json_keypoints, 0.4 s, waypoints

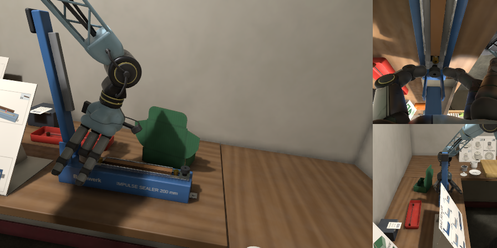R 654 129 80, -10 28 -96, -94 -33 1, 34, tips 0 -30 158, 30 125 157, 0 28 160, -30 124 157. Camera 201 -344 437, 87 36 -34, 43 -90 12
{"arm": {"points": [666.3, 95.4, 194.5, 679.4, 137.4, 79.6, 628.3, 119.7, 80.0], "thumb": [0.0, -29.8, 157.7], "index": [30.3, 124.7, 156.9], "middle": [0.0, 27.5, 159.8], "ring": [-30.3, 124.5, 157.1]}}

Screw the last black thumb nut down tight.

{"arm": {"points": [684.1, 94.0, 194.4, 697.8, 136.3, 79.7, 646.6, 118.6, 79.8], "thumb": [0.0, -29.6, 157.7], "index": [30.3, 124.6, 157.0], "middle": [0.0, 27.9, 159.7], "ring": [-30.3, 124.2, 157.2]}}
